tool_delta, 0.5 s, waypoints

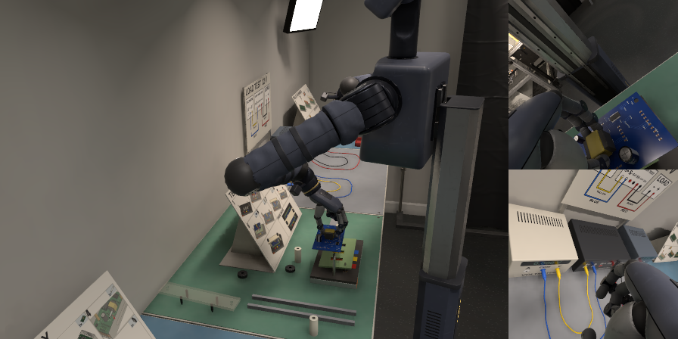R 269 509 1692, -1 100 0, -49 -1 87, 24, tips 16 20 106, 16 74 107, 6 43 74, -10 40 66, -21 39 59. L 202 681 1201, 0 100 0, -95 0 30, 25, tips 15 -28 124, 23 -68 125, 6 -68 125, -10 -42 56, -22 -42 51. Base. Camera 822, -2 36 93, 100 5 0

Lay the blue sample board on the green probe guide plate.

R500500500500500500501t500500500i500500500m500500499r500500500l500500500 L455472544500499500485t501484495i499508498m500508497r500501501l501500500 B500500500
